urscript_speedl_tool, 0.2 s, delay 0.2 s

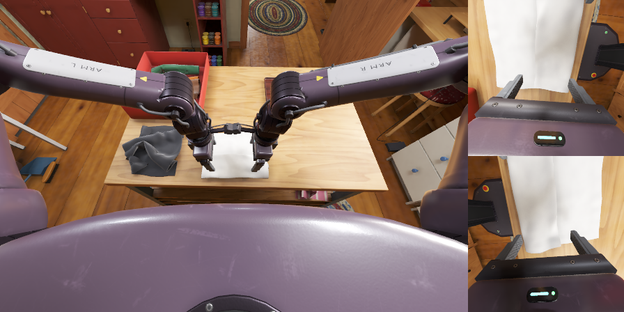R 71 527 280, -14 99 5, 0 -5 100, 100. L -77 527 279, 14 99 5, 0 5 -100, 94. Base. Head 0 63. Camera 603, 0 89 46, 100 0 0

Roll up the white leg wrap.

speedl(in_tool([-0.008, -0.048, 0.054, -0.22, -0.01, -0.03]), a=5) # right
rq_move(51) # right
speedl(in_tool([-0.004, 0.055, 0.057, 0.25, 0.00, 0.03]), a=5) # left
rq_move(57) # left
set_base([0.000, 0.000, 0.00])
set_head([0.00, 0.00])
